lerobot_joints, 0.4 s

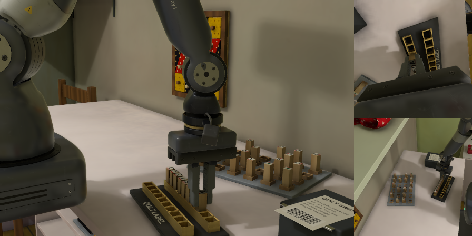R joints 30 43 115 0 22 -109, 344 -159 52, 0 0 -100, -98 19 0, 15. Torso joints 580. Base. Camera -77 -730 351, 53 82 -21, 84 -54 1
{"j1.pos": 29.5, "j2.pos": 42.6, "j3.pos": 114.9, "j4.pos": 0.5, "j5.pos": 22.4, "j6.pos": -109.0, "grip.pos": 14, "t1.pos": 579.8, "forward.pos": 0.0, "left.pos": 0.0, "turn_left.pos": 0.0}

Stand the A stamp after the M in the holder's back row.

{"j1.pos": 29.5, "j2.pos": 43.5, "j3.pos": 114.7, "j4.pos": 0.6, "j5.pos": 21.8, "j6.pos": -109.0, "grip.pos": 0, "t1.pos": 579.8, "forward.pos": -0.2, "left.pos": 0.2, "turn_left.pos": 0.0}
